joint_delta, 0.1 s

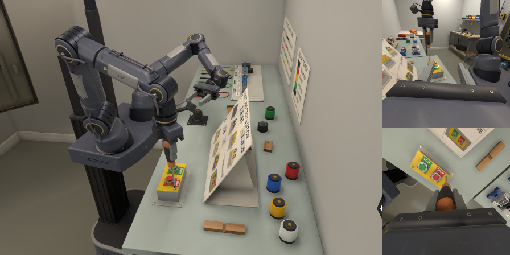R joints -9 11 -20 95 -16 71 120, 419 -334 213, 1 1 -100, 80 -60 0, 32. L joints 47 54 64 108 23 54 73, 386 12 230, -25 -97 -8, -97 25 0, 56. Torso joints 520. Base. Camera 757 -1015 769, -31 80 -52, 94 33 -4

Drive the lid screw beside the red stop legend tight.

R474508471501502501747468 B500500500
